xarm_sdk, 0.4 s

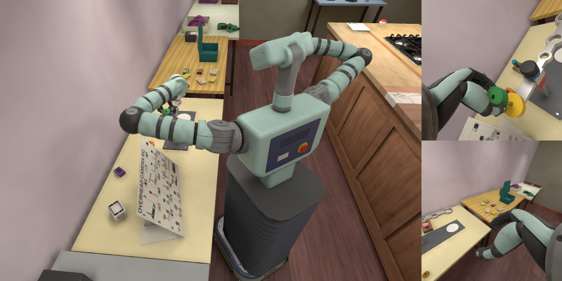R 416 -222 1222, 15 56 -82, 97 -26 0, 55, tips 13 6 104, 17 73 106, 4 73 106. L 477 296 1075, -1 -1 -100, -77 -64 1, 38, tips 14 -12 105, 18 -63 105, 3 -64 106. Base. Camera -434 526 1762, 63 -33 -70, -47 -88 -1
right.set_servo_cartesian([416.0, -222.1, 1221.6, 180.0, -35.2, 75.0])
right.set_gripper_position(577)
right.move_thumb(12.8, 5.8, 104.4)
right.move_index(17.4, 72.6, 105.6)
right.move_middle(3.8, 73.5, 105.5)
left.set_servo_cartesian([476.8, 296.3, 1074.9, 179.4, 0.0, -50.5])
left.set_gripper_position(406)
left.move_thumb(13.7, -12.2, 104.5)
left.move_index(18.1, -62.5, 105.1)
left.move_middle(3.4, -64.0, 105.5)
base.move(0.0, 0.0, 0.0)

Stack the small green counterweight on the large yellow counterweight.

right.set_servo_cartesian([415.6, -222.1, 1221.8, 179.9, -35.2, 75.1])
right.set_gripper_position(576)
right.move_thumb(13.0, 5.0, 105.0)
right.move_index(17.5, 72.6, 105.7)
right.move_middle(3.8, 73.3, 105.5)
left.set_servo_cartesian([476.3, 296.5, 1057.5, 179.7, 3.8, -50.5])
left.set_gripper_position(248)
left.move_thumb(14.1, -26.0, 102.6)
left.move_index(17.6, -54.1, 103.4)
left.move_middle(3.7, -58.5, 104.2)
base.move(-0.1, 0.1, 0.0)
